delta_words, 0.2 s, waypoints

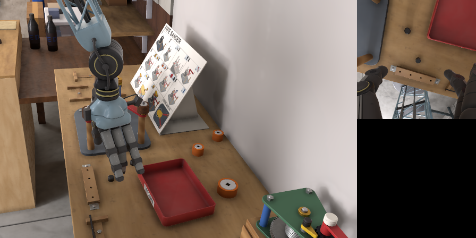R -146 635 873, 1 100 0, 56 0 -83, 130, tips 0 -78 177, 30 122 160, 0 75 179, -30 125 157. Camera 1572, 4 51 86, 100 -7 0

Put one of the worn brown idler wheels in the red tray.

R left 10 up 52 away 15 ccw 7 close 14t500506499i500503497m500490499r500501500
